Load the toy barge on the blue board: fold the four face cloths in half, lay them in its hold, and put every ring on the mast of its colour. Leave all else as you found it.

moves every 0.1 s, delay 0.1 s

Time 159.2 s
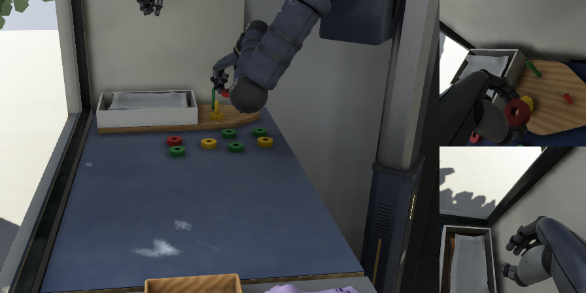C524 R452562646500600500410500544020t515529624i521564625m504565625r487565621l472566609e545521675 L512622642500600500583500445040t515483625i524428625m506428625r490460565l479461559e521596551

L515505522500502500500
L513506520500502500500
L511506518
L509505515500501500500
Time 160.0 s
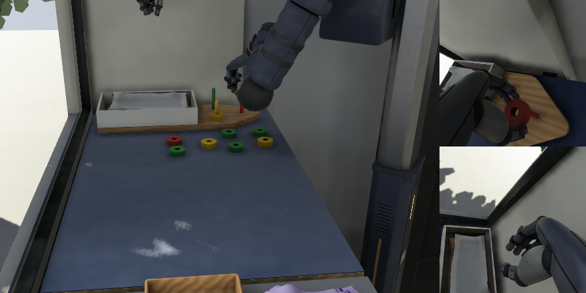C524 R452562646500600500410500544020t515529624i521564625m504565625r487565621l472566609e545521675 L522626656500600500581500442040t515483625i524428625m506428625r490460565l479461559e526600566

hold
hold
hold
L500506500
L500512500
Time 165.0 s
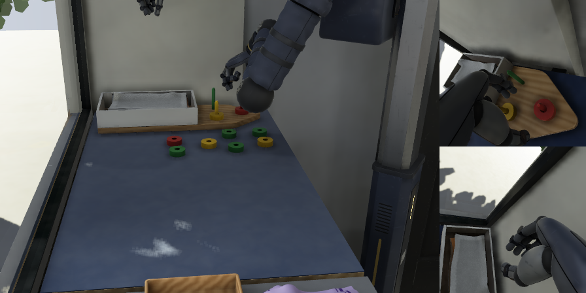C524 R452562646500600500410500544020t515529624i521564625m504565625r487565621l472566609e545521675 L519623649500600500585500448064t514493625i524414625m506414626r490460566l479461560e525600560

L486500470499497500500
L485501473
L484502474
L483503473e493485467
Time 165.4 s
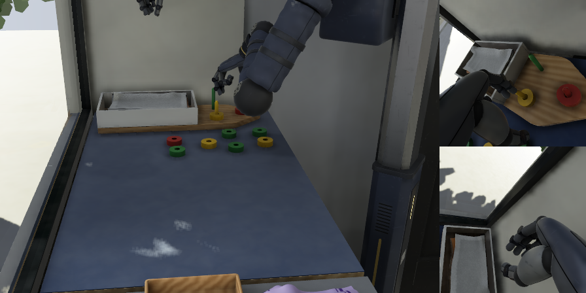C524 R452562646500600500410500544020t515529624i521564625m504565625r487565621l472566609e545521675 L513622636500600500588500452064t514493625i524414625m506414626r490460566l479461560e523597547

L482504474
L480505475
L480506476
L480506477
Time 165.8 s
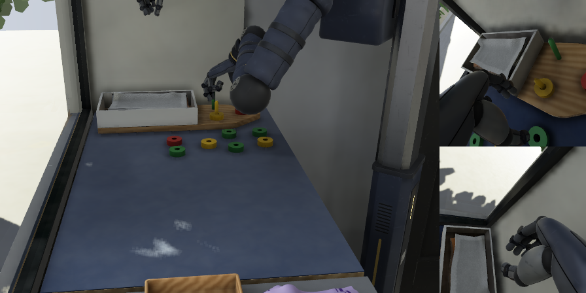C524 R452562646500600500410500544020t515529624i521564625m504565625r487565621l472566609e545521675 L505624625500600500588500452064t514493625i524414625m506414626r490460566l479461560e520590533

L479506478
L478506480
L478506482500498500500
L478507483500497500500
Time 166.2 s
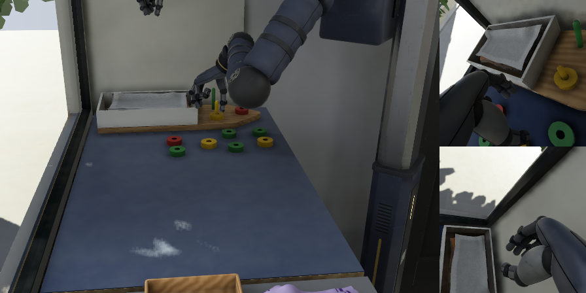C524 R452562646500600500410500544020t515529624i521564625m504565625r487565621l472566609e545521675 L495627616500600500588500452064t514493625i524414625m506414626r490460566l479461560e519583523

L476508485500496500500e496487489
L476509485500496500500e496488491
L476509486500496500500e497491493
L476510487500496500500
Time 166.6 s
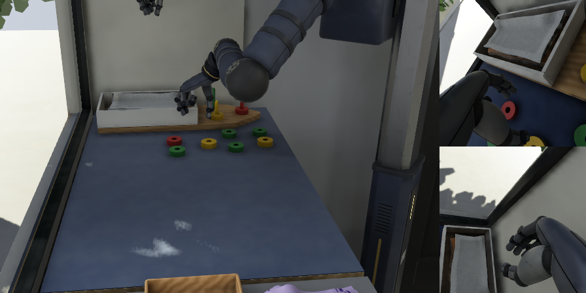C524 R452562646500600500410500544020t515529624i521564625m504565625r487565621l472566609e545521675 L485630609500600500590500456064t514493625i524414625m506414626r490460566l479461560e517578518

L477509489500496501500
L480508491500497500500
L484507494500497500500
L486506495
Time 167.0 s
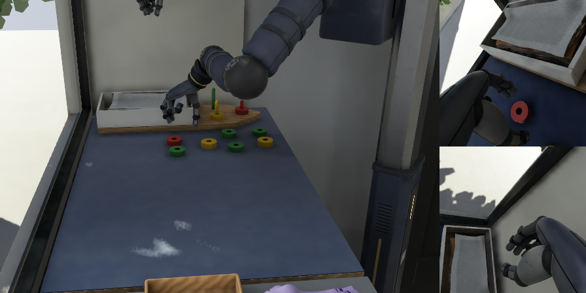C524 R452562646500600500410500544020t515529624i521564625m504565625r487565621l472566609e545521675 L476634605501600500592499461064t514493625i524414625m506414626r490460566l479461560e517576517

L490505497500498501500
L492503497
L496502499
hold
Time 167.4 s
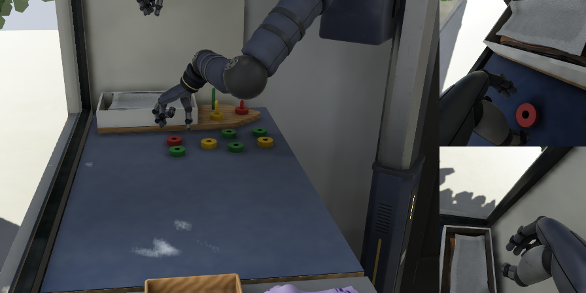C524 R452562646500600500410500544020t515529624i521564625m504565625r487565621l472566609e545521675 L471636603500600500593500464064t514493625i524414625m506414626r490460566l479461560e516576517

hold
hold
L501504500
L501509500
L500513500
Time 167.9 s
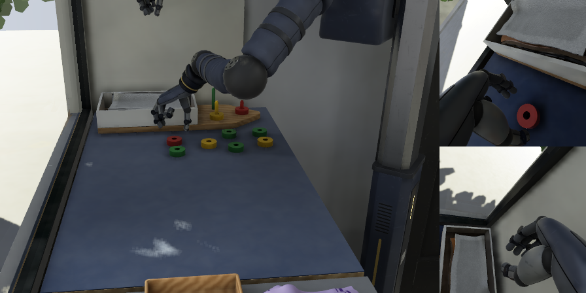C524 R452562646500600500410500544020t515529624i521564625m504565625r487565621l472566609e545521675 L470637603500600500593500464064t514493625i524414625m506414626r490460566l479461560e516576517

L500514500
L500515500
L500515500
L500514500
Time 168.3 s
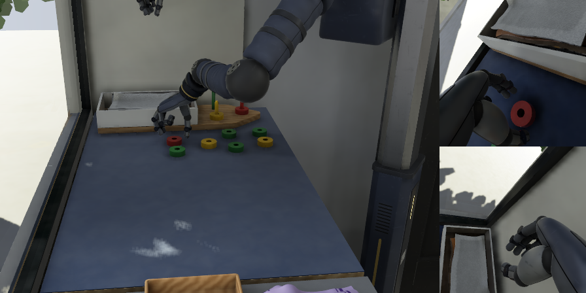C524 R452562646500600500410500544020t515529624i521564625m504565625r487565621l472566609e545521675 L470643603500600499593500464064t514493625i524414625m506414626r490460566l479461560e518579518

L501511499
L501506500
hold
hold
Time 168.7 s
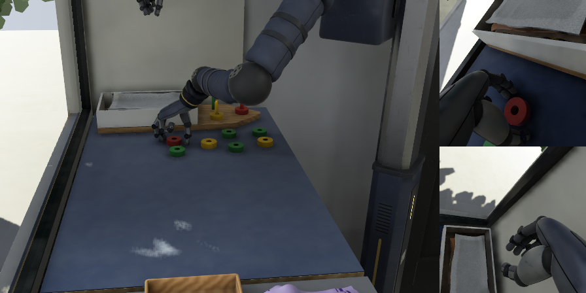C524 R452562646500600500410500544020t515529624i521564625m504565625r487565621l472566609e545521675 L470648603500600500593500464064t514493625i524414625m506414626r490460566l479461560e519580519

hold
Lt501493500i500508500m500509500
Lt501489500i500512500m500512500
Lt500489500m500507500
Lt500497500i500505500m500505500
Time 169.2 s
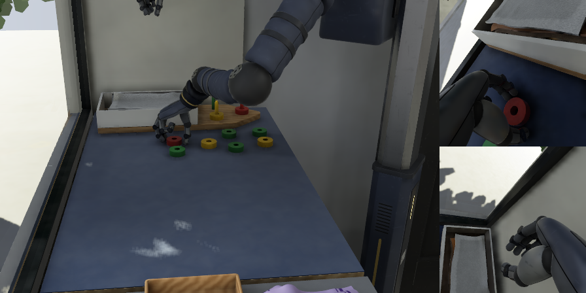C524 R452562646500600500410500544020t515529624i521564625m504565625r487565621l472566609e545521675 L470648603500600500593500464050t515487625i524421626m506421626r490460566l479461560e519581519

Lt500497500
Lt500497499i500503499m500504499
Lt500490498i500505499m500506498r500500497l500500498
Lt501489498i499506499m500506498
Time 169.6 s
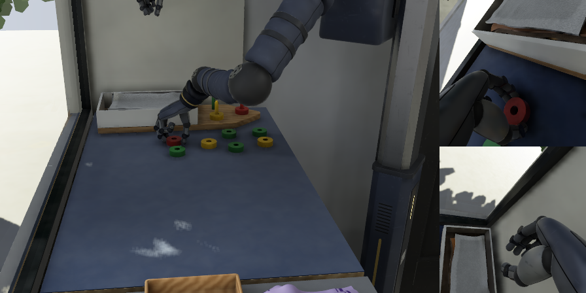C524 R452562646500600500410500544020t515529624i521564625m504565625r487565621l472566609e545521675 L470648603500600500593500464040t515482625i524426625m506426626r490460566l479461560e519580519

Lt501492499i499505500m500504499r500500497l501500497
Lt501494499r500500497
Lt500495500i500503500m500503500r500500497l501499498
L500500500t500497500r500500497l500500498
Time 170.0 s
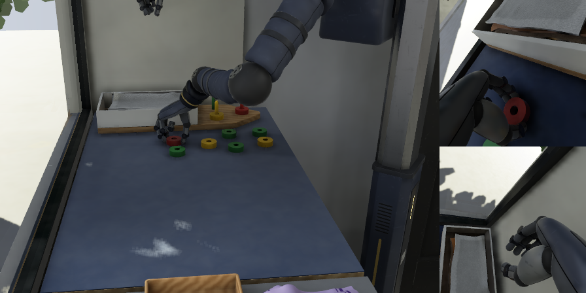C524 R452562646500600500410500544020t515529624i521564625m504565625r487565621l472566609e545521675 L470648603500600500593500464039t515481624i523428626m506427625r490460562l479461556e519580519

Lt500497500i500502500m500502500r499499498l500499498
L500497500t500498500i500501500m500501500r499499500l500499500
L500493500t500499500r500500502l500500502
L500488500r500500503
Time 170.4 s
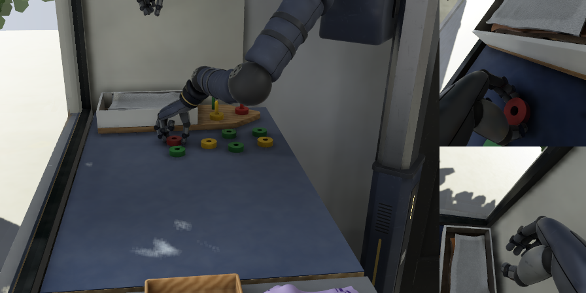C524 R452562646500600500410500544020t515529624i521564625m504565625r487565621l472566609e545521675 L470647603500600499593500464040t515482625i524428626m506427626r490459560l479460555e519580519

L501483500r500500503l500501502
L502480500
L503479501500501499500r500500502l500500501e493489495
L508479505500503499500e493490496
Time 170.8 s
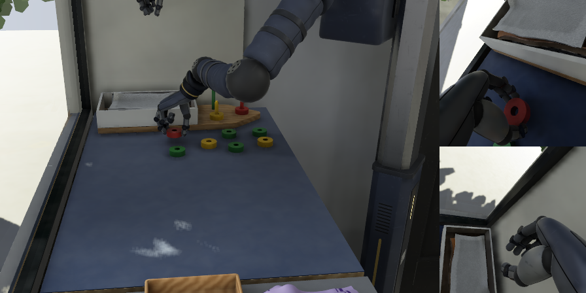C524 R452562646500600500410500544020t515529624i521564625m504565625r487565621l472566609e545521675 L471640603500600500593500464040t515483625i524428626m506427626r490459563l478461557e518578518

L516478509500504500500t500499500l501500501
L523479514500504500500
L528480518500504500500
L530483520500504500500
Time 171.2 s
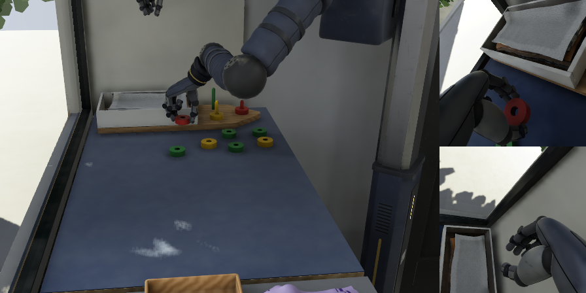C524 R452562646500600500410500544020t515529624i521564625m504565625r487565621l472566609e545521675 L476632606500600500591500459040t515483625i524428626m506427626r490459564l479461558e516576517

L530486521500504500500
L528490522500504499500
L525493522500503500500
L523495522500503500500r500500501l500500501
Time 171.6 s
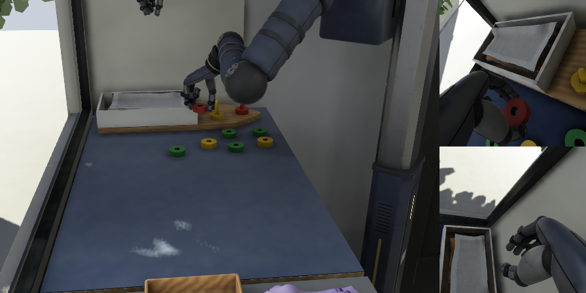C524 R452562646500600500410500544020t515529624i521564625m504565625r487565621l472566609e545521675 L490625616500600500589500454040t515483625i524428626m506427626r490459565l479461558e517581522

L523495524500503500500e500515523
L523496526500503499500e499515526
L523496527500503500500e501516528
L522497528500503500500e503516530
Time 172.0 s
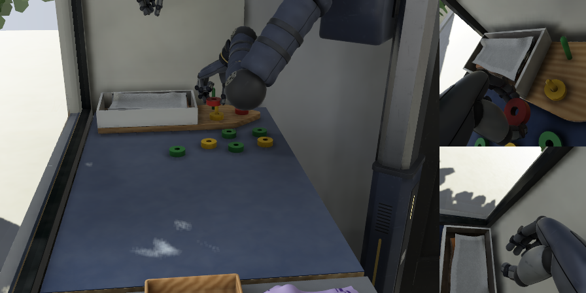C524 R452562646500600500410500544020t515529624i521564625m504565625r487565621l472566609e545521675 L500623626500600500587500450040t515483625i524428626m506427626r490459565l479461559e518587532

L521497529500503500500e503515531
L521498528500503500500e504514531
L520499528500503500500e504512531
L519501528500503500500e505510530
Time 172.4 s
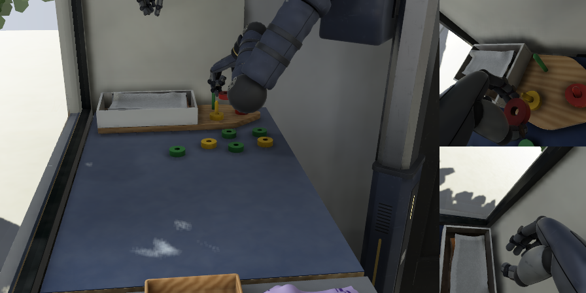C524 R452562646500600500410500544020t515529624i521564625m504565625r487565621l472566609e545521675 L510622637500600500584500446040t515483625i524428626m506427626r490459565l479461559e519594545

L518502528500503500500e506509530
L517505527e507508527
L515507526500502500500e507506525
L512507523501502500500e506505521
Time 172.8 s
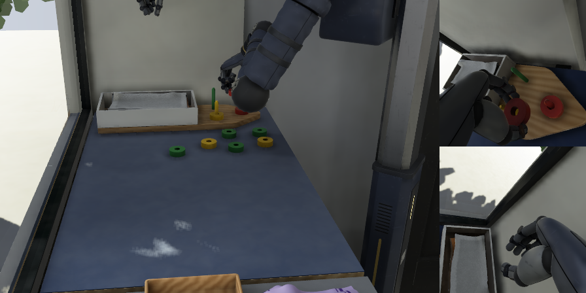C524 R452562646500600500410500544020t515529624i521564625m504565625r487565621l472566609e545521675 L518624649500600500582500443040t515483625i524428626m506427626r490459565l479461559e522598557

L510507519501502500500e505504516
L508506515
L506505511500501500500
L504503507
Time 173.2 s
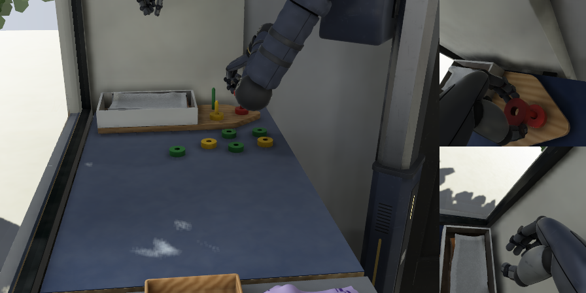C524 R452562646500600500410500544020t515529624i521564625m504565625r487565621l472566609e545521675 L522627657500600500581500441040t515483625i524428626m506427626r490459565l479461559e525600565

hold
hold
hold
hold
L500505500
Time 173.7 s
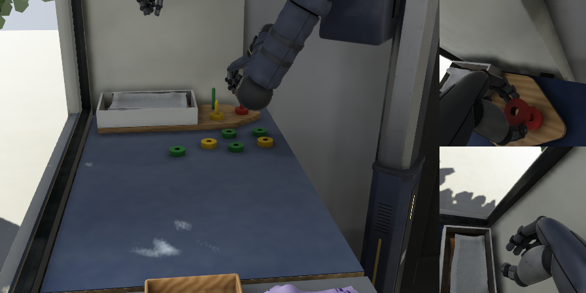C524 R452562646500600500410500544020t515529624i521564625m504565625r487565621l472566609e545521675 L522627658500600500581500441040t515483625i524428626m506427626r490459565l479461559e525600566

L500509500
L501509500
L501507500
L500506500
